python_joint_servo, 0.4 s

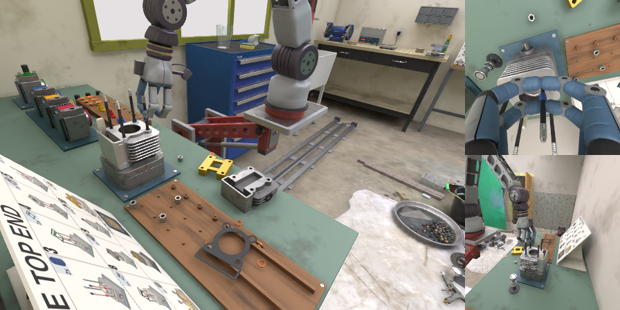R joints 101 22 115 -1 30 -87, 180 -529 183, -5 -22 -97, 97 -24 0, 0, tips 19 -8 130, 18 5 130, -18 10 129, -18 -9 129. Torso joints 395. Camera 717 -840 445, -53 66 -53, 75 66 7
arm.servo_j([1.767, 0.382, 2.004, -0.020, 0.524, -1.514])
arm.gripper.move(0.000)
arm.move_thumb(0.019, -0.008, 0.130)
arm.move_index(0.018, 0.005, 0.130)
arm.move_middle(-0.018, 0.010, 0.129)
arm.move_ring(-0.018, -0.009, 0.129)
torso.move(0.395)

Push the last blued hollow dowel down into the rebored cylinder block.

arm.servo_j([1.768, 0.442, 2.028, -0.022, 0.449, -1.511])
arm.move_thumb(0.019, -0.006, 0.129)
arm.move_index(0.018, 0.002, 0.129)
arm.move_middle(-0.018, 0.005, 0.129)
arm.move_ring(-0.018, -0.005, 0.129)
